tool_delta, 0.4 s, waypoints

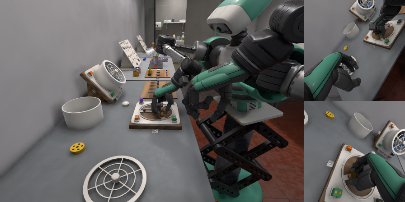R 41 331 583, 0 100 -1, -97 0 25, 14, tips 14 32 124, 24 61 125, 6 62 125, -10 42 56, -22 42 51. L 124 188 314, 0 100 1, 87 0 -49, 24, tips 15 -27 124, 24 -67 125, 6 -66 125, -10 -41 66, -21 -39 60. Camera 1237, -1 43 90, 100 1 0

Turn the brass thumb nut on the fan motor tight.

R500501498500500500486t501504499i500498500m500498500r500501500l500500500 L500500500500500500501t500501500m500500500l500500500
